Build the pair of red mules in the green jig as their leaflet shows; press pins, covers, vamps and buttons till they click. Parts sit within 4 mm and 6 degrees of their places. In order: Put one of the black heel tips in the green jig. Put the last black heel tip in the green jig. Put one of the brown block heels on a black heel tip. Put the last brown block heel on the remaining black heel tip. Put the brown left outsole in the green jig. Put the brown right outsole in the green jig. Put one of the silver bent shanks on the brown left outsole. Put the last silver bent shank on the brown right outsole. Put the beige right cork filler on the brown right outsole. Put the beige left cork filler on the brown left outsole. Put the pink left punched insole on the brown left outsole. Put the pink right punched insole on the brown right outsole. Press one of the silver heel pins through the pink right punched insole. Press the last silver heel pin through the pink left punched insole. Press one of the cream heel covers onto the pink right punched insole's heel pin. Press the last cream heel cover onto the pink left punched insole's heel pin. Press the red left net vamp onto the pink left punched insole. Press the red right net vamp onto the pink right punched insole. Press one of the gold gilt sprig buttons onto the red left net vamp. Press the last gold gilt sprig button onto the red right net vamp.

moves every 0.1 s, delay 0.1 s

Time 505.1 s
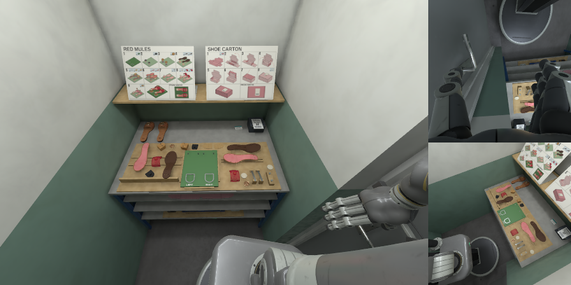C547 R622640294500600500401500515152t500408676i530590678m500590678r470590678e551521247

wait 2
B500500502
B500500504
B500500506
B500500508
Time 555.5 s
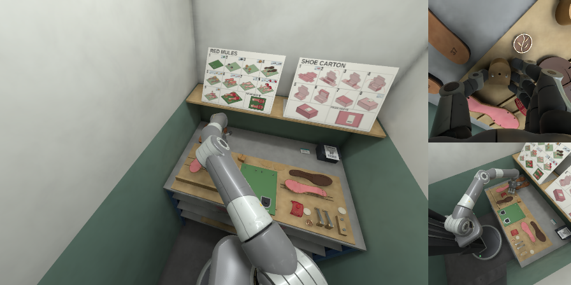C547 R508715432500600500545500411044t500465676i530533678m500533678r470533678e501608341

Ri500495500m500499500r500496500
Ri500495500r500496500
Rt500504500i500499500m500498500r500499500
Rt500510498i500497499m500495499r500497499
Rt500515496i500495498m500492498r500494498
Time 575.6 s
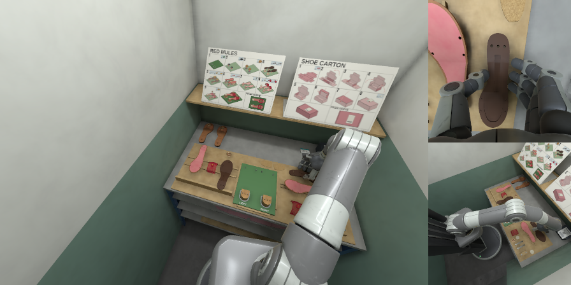C547 R644713388484599505530500595042t500466676i530532678m500531678r470531678e602586327

Rt500511500i500488500m500488500
Rt500511500i500488500m500493500r500489500
Rt500504500i500495500m500494500r500495500
Ri500499499m500498499r500498499
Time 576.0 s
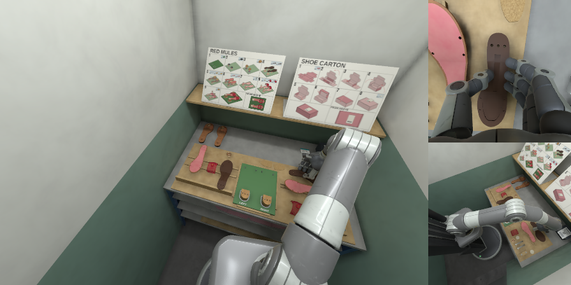C547 R644713389484599505530500595021t500475676i530520678m500520679r470522679e601586327

Rt500509496i500496498m500495498r500495498
Rt500516494i500493497m500492497r500492497
Rt500518493i500491497m500491497r500491497
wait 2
R499493500
R496483499500498500500
R485475496500492501500
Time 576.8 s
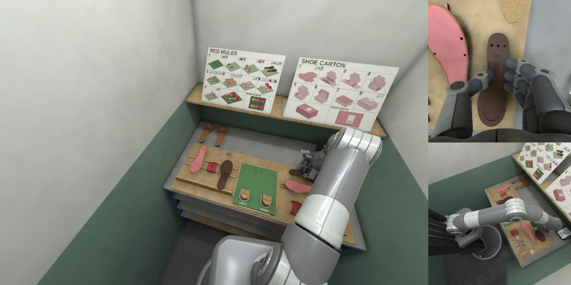C547 R644709388484599505529500596021t500475676i530520678m500520678r470522678e600583326

R470474492500485503500
R458481490500478504500
R449490487500473504500
R445495486500471504500
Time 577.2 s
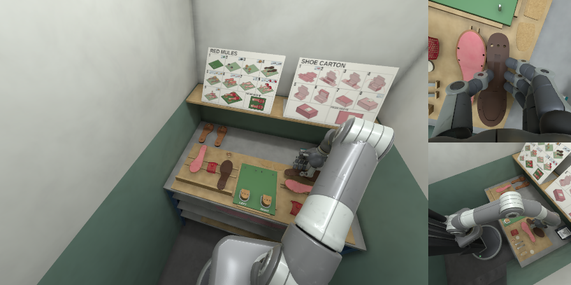C547 R629702385479598501503499600021t500475676i530520678m500520678r470522678e597573324

R445495486499470505500
R445494486498471505500
R444495486498471505500
R444495486497471504500
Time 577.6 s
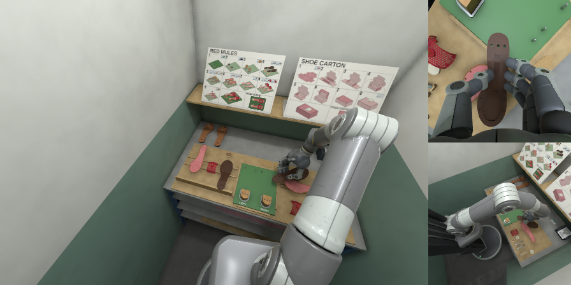C547 R601699377475596488454499589021t500475676i530520678m500520678r470522678e589563322

R444495487497471504500
R444495487496471504500
R444494487496471503500
R446495487496472503500
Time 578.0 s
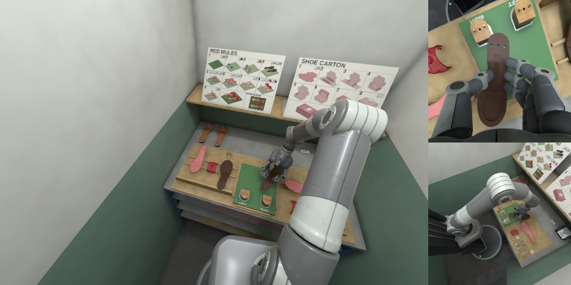C547 R580697371478594475423499564021t500475676i530520678m500520678r470522678e582560323

R450497487496475503500
R460503490497480502500
R470509493497484501500
R483512496498491501500
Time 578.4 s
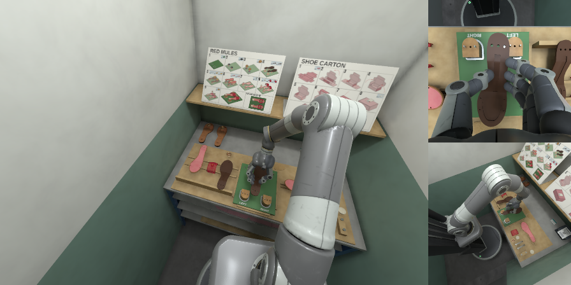C547 R560697366486592463406499533021t500475676i530520678m500520678r470522678e572558327

R493511499
R499507499500499500500
R500502500
hold
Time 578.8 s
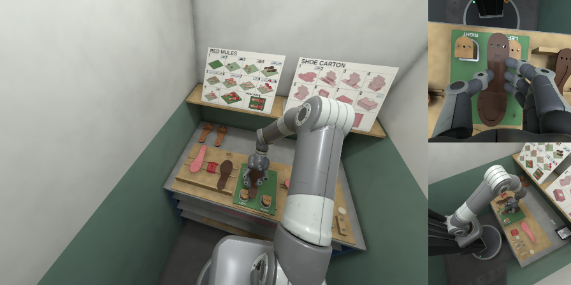C547 R556701365488591461404499527021t500475676i530520678m500520678r470522678e569561330

hold
R492500503
R483501506e488501505
R479504506
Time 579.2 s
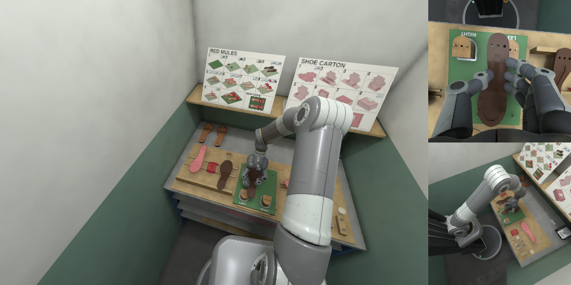C547 R554701366488591461404499527021t500475676i530520678m500520678r470522678e568562330

R482507505
R491509503
R497509501
R500508500
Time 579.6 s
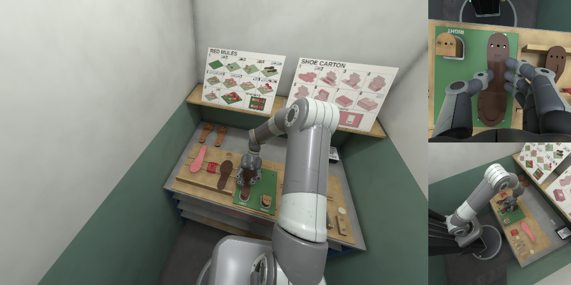C547 R548705368488591461404499527021t500475676i530520678m500520678r470522678e564564333

R500507500
hold
hold
Rt500517493
Rt500511495i500496498m500496498r500495498
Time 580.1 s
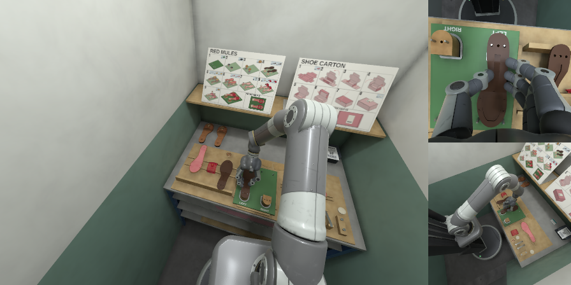C547 R548707368488592462404499527021t500475676i530520678m500520678r470522678e564566335

Rt500500498i500505499m500505499r500503499
Rt500492500i500511500m500511500r500509500
R500501500t500490500i500511500m500512500r500510500
Rt500491501m500508500r500507500
Ri500503500m500503500
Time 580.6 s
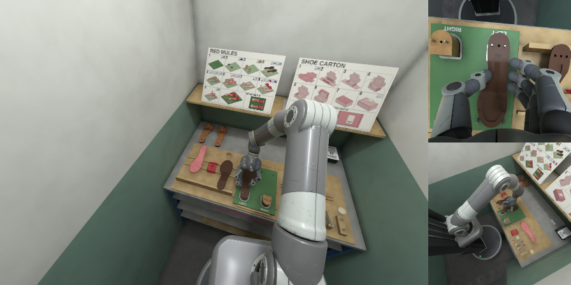C547 R548707368488592462404499527040t500468676i530531678m500531678r470531678e564566335

Rt500498500
R500498500t500498500i500502500m500502500r500502500
R498491501t500498500
R493485503
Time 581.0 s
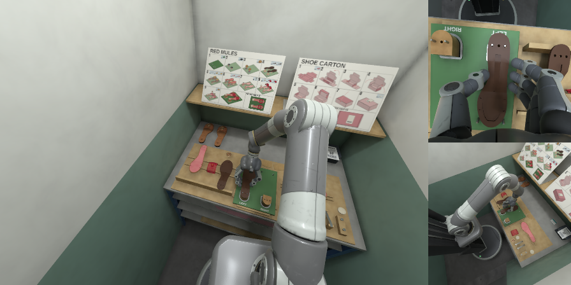C547 R548707368488591461404499527044t500466676i530532678m500533678r470533678e564566334

R477484509500501500500
R462486515500502499500
R453488518500502499500
R451490519
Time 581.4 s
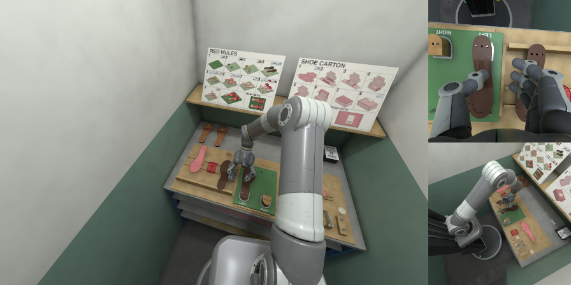C547 R536700373488592462404500529046t500465676i530533678m500534678r470533678e559563334

R458494516500501500500
R467498513500502500500
R478502509
R487505505
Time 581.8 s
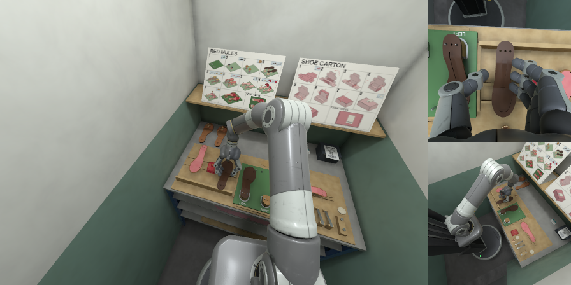C547 R518698380488592462405500531046t500465676i530533678m500534678r470533678e549567337

hold
R499501500
hold
hold
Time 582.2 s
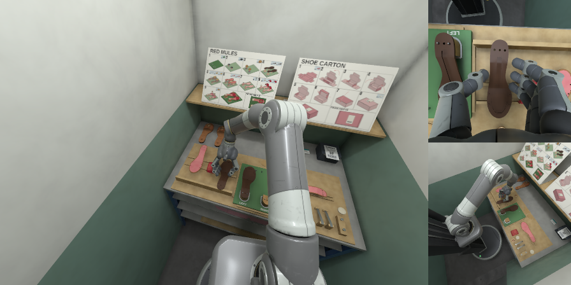C547 R516699380487592462405500531046t500465676i530533678m500534678r470533678e548568338

R500506500
R500512499
R500517499
R500518499501500499500
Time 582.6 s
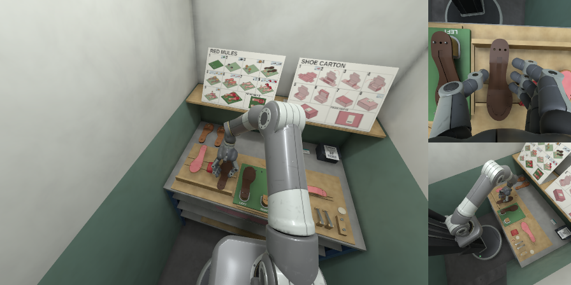C547 R516704380487592462405500531046t500465676i530533678m500534678r470533678e548571340

R500514499
R500509500
R500505500
hold
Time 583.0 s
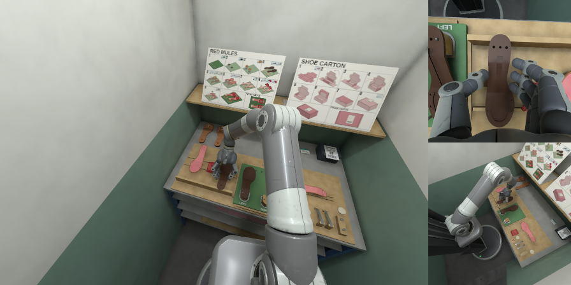C547 R516708380488592463405500531046t500465676i530533678m500534678r470533678e548573341

hold
Rt500504500i500496500m500496500r500496500
Rt500512500i500488500m500488500r500488500
Rt500512500m500488500
Rt500512500i500488500m500488500r500488500
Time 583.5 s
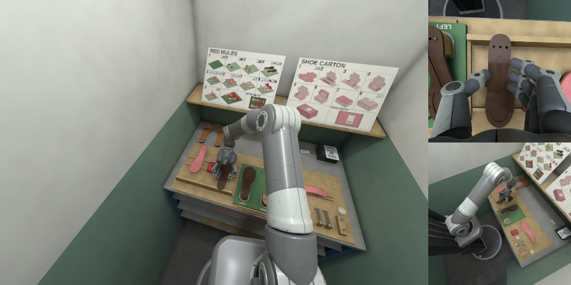C547 R516708380488592463405500531033t500471676i530526678m500527678r470527678e547573341

Rt500503499i500499499m500499499r500498499
Rt500503498i500500499m500501499r500498499
Rt500504498
Rt500505498m500500499r500497499
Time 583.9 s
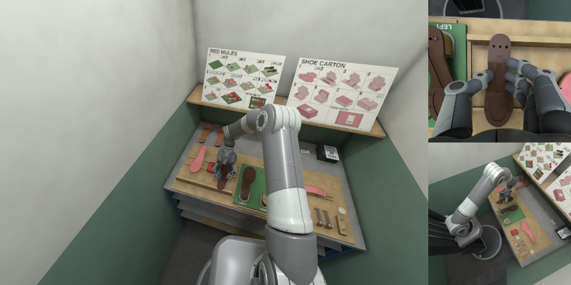C547 R516708380488592463405500531024t500475676i530523677m500522677r470525678e547573341

Ri500499500m500499500
Rt500506498i500498500r500496499
Rt500507498i500498499m500499500
Rt500508497i500497499m500498499
Rr500495499
Rt500509497i500496499
Rt500510496m500498499r500494498
Rm500497499
Rt500511496i500495498r500493498
hold
R500499500t500513495i500494498m500496499r500492498
R501492499
R505483498t500514495i500493498m500495499
R519479493
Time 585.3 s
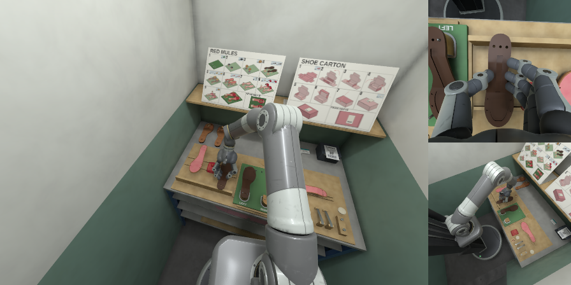C547 R517706379488592463405500531022t500476675i530523678m500521677r470525678e548572340

R535480488
R547486484499499501500
R552493481
R554497481500499500500
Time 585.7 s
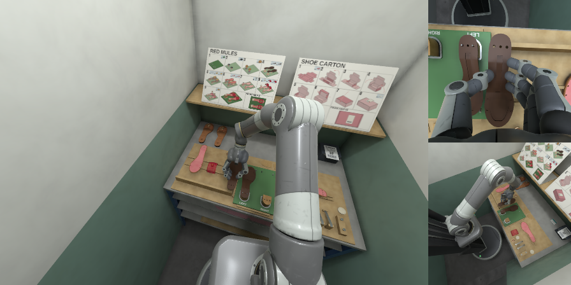C547 R536699373488592463405499531022t500476675i530523678m500521677r470525678e558562333

R554497481500499500500
R553497481499499500500
R549498482
R541501486500499500500
